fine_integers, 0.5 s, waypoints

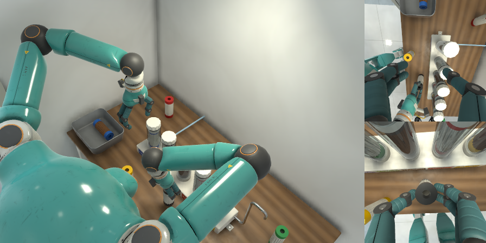R 326 -46 129, 25 -5 -97, -21 -98 -1, 32, tips 0 -24 144, 12 25 146, -12 25 146. L 393 145 312, 1 1 -100, 98 -22 1, 69, tips 0 44 146, 12 -42 146, -12 -42 146. Base. Camera -143 -412 1128, 56 38 -73, 60 -80 4
32587,-4635,12880,30787,-3262,3941,3196,0,-2419,14410,1152,2472,14589,-1152,2502,14619,39316,14547,31176,-24497,-19666,-147,6939,0,4408,14560,1152,-4245,14622,-1151,-4237,14614,0,0,0

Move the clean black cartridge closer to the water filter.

32537,-4361,10548,30808,-3096,4027,1698,0,1287,12508,1151,-625,13292,-1151,-694,13226,39302,14527,31176,-24498,-19667,-142,6973,0,4405,14567,1152,-4280,14623,-1152,-4273,14616,-7,5,-1
